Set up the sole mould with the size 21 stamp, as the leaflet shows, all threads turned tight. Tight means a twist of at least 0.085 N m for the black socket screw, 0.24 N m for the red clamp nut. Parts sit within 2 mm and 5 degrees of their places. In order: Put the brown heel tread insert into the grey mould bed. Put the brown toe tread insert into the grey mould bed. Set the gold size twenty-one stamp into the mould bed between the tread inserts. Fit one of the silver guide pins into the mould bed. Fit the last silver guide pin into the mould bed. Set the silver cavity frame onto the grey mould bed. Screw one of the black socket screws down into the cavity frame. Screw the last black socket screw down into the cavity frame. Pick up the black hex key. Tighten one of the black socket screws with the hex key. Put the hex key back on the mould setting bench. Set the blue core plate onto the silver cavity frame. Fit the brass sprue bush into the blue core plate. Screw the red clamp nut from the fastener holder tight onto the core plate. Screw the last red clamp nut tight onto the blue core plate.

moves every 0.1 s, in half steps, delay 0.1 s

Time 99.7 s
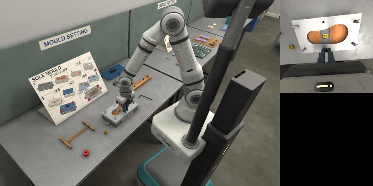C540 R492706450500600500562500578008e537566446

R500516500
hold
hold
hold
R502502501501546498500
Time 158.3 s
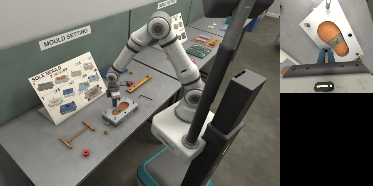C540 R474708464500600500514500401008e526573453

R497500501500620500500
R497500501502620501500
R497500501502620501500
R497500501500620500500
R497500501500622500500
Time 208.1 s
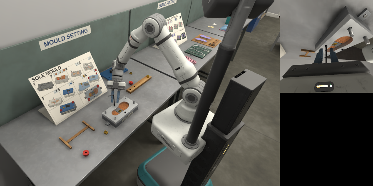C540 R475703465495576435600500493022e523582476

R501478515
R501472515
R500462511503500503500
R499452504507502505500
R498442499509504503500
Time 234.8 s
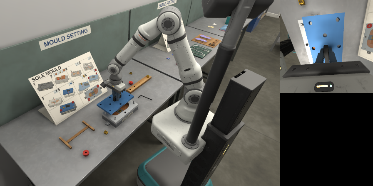C540 R479696463500600500422500562016e538566450

R530500477500502500500
R513500488
R506502496
R502504501
R499504502
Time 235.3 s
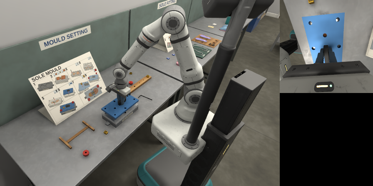C540 R485699459500600500422500563016e539565449

R500504500
R500504500
hold
hold
hold
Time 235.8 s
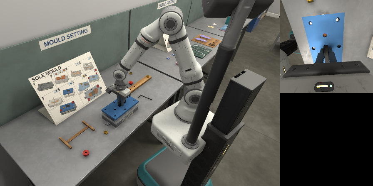C540 R484700459500600500422500563016e538566450

hold
R500506500
R500516500
R500518500
R500510500
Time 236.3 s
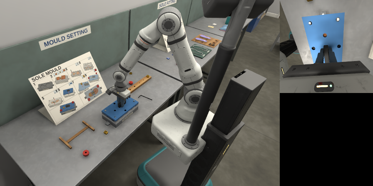C540 R484704459500600500422500562016e535567450

R502502501
hold
hold
R500502500500500500514
hold
hold
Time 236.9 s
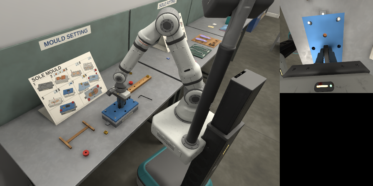C540 R484704459500600500422500562016e534568450

hold
hold
hold
R501498498
R501488498
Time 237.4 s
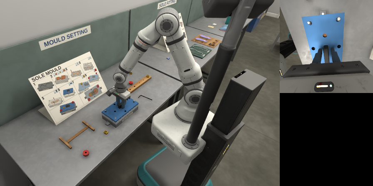C540 R484705459500600500422500562030e534568450

R502474501
R501456503
R502446507501498503500
R510444529503492514500
R521448557508484524500
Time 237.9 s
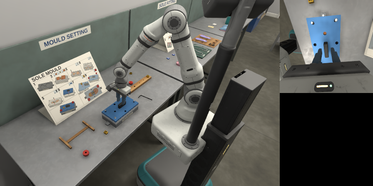C540 R485694462496600501420496560030e545562449

R534458587515476529500
R539470606520470527503
R546482617521470518500
R552488619523470508500
R554496618522470498500
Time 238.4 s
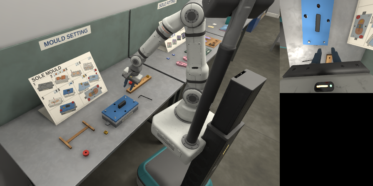C540 R496686489475596513411472536033e562557453

R554500618521470491500
R555506621519468488500
R556510619518468487503
R557514617516466485500
R556518619517466483500
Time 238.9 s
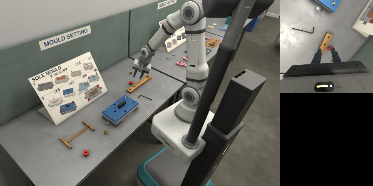C540 R511688519479595521403477504036e563559464

R557524617513464481500
R556530613508464479500
R555538610504462478500
R552546602501462479500
R543556584498468482500
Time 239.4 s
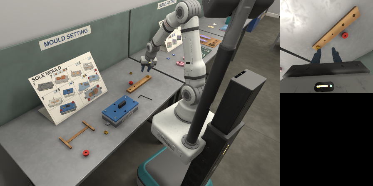C540 R527697551488597521406496467036e560567484

R530560562496476488500
R517550536498486493500
R507534515500494496500
R503516503501498498500
hold
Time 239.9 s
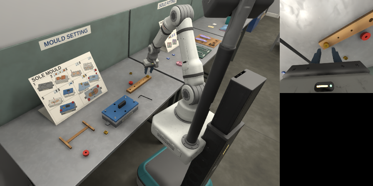C540 R530707558491598518409500458036e558575496

R501502498
hold
hold
hold
R501506498
R501514498
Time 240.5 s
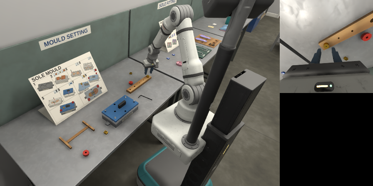C540 R530708557491598519409500458036e558575497

R501524498
R499530497
R500526496
R501516498
hold
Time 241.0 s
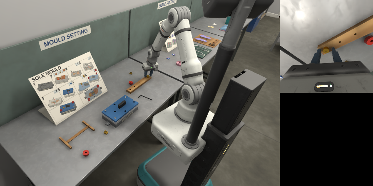C540 R530714557491598519409500458036e556578500

hold
R500500500500500500464
hold
hold
hold
hold
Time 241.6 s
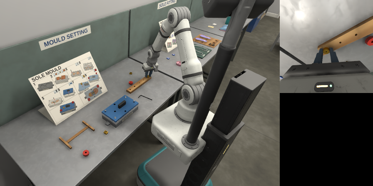C540 R530714557491598519409500458021e556578500

hold
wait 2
R500488500
R500474500
R499458497
R495448490502498501500
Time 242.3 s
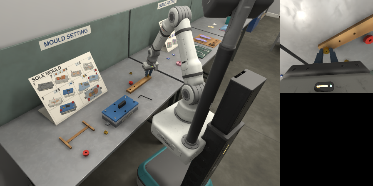C540 R530709557491598519409500458021e557575497

R482438468506494502500
R470432444509488505500
R459436421509482505500
R452446405509478505500
R447458397507474505500
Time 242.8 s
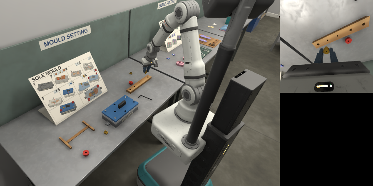C540 R520692538484596525416500445021e561564477

R443464394503472503500
R444470392501472503500
R445476390499470502500
R444480387498468499500
R442482387498466499500
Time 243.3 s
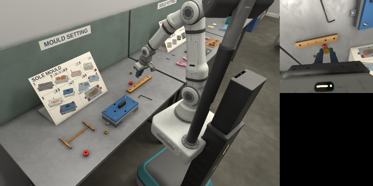C540 R507685512478595521432501427021e564558459

R442488385498464499500
R444490385498464499500
R444496385498464499500
R442500385496462499500
R442504385496462499500
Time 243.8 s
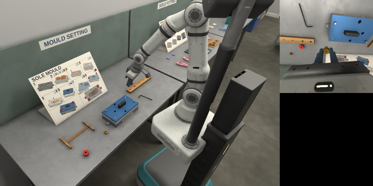C540 R492683482473596513460501409021e563557450

R444510385497464497500
R446520386496466492500
R450528394497468490500
R458540412497474490500
R469546433496480492500
